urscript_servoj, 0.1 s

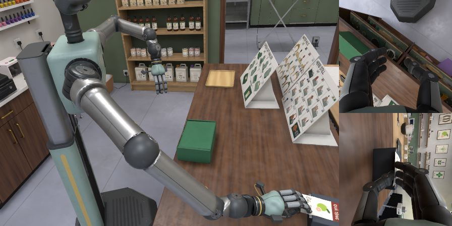R joints 63 61 -118 54 37 -6 108, 718 -624 80, 97 -9 -22, 21 -3 98, 0, tips 0 -7 144, 23 7 146, 0 7 146, -23 4 146. L joints 103 72 -109 129 -61 13 60, 400 215 154, -1 -43 -90, -2 90 -43, 40, tips 0 30 145, 23 -28 147, 0 -28 147, -23 -28 147. Torso joints 740. Base. Camera 241 -1098 819, 13 84 -53, 98 -20 -8
servoj([1.0950, 1.0679, -2.0647, 0.9479, 0.6540, -0.1011, 1.8850]) # right
rq_move(255) # right
set_thumb([0.000, -0.007, 0.144]) # right
set_index([0.023, 0.007, 0.146]) # right
set_middle([0.000, 0.007, 0.146]) # right
set_ring([-0.023, 0.004, 0.146]) # right
servoj([1.8002, 1.2526, -1.9056, 2.2559, -1.0598, 0.2263, 1.0480]) # left
rq_move(174) # left
set_thumb([0.000, 0.030, 0.145]) # left
set_index([0.023, -0.028, 0.147]) # left
set_middle([0.000, -0.028, 0.147]) # left
set_ring([-0.023, -0.028, 0.147]) # left
set_torso([0.740])
set_base([0.000, 0.000, 0.0000])

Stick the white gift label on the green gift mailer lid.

servoj([1.0941, 1.0669, -2.0652, 0.9467, 0.6522, -0.1000, 1.8856]) # right
set_thumb([0.000, 0.018, 0.127]) # right
set_index([0.023, -0.009, 0.139]) # right
set_middle([0.000, -0.007, 0.139]) # right
set_ring([-0.023, -0.010, 0.139]) # right
servoj([1.8001, 1.2516, -1.9054, 2.2557, -1.0600, 0.2263, 1.0489]) # left
rq_move(175) # left
set_thumb([0.000, 0.029, 0.145]) # left
set_base([0.000, 0.000, -0.0004])
